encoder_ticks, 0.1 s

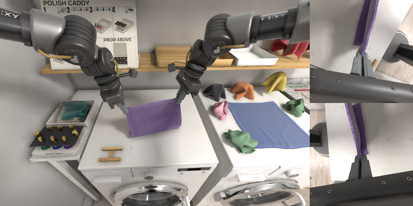R joints 125 22 -126 96 -46 35 -110, 553 -126 198, -3 30 -95, 98 20 3, 3. L joints 128 18 -123 109 -47 24 -75, 509 95 198, 7 -21 -98, -98 -20 -3, 3. Torso joints 703. Base. Head -3 41. Camera 134 -4 557, 75 -4 -66, -5 -100 0
3466,2293,619,3142,1527,2451,792,3,3509,2254,652,3289,1517,2322,1197,3,703,0,0,2048,2014,2518

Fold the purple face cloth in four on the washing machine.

3455,2323,626,3219,1537,2386,819,5,3493,2257,662,3358,1525,2250,1244,0,703,0,0,2048,2015,2517
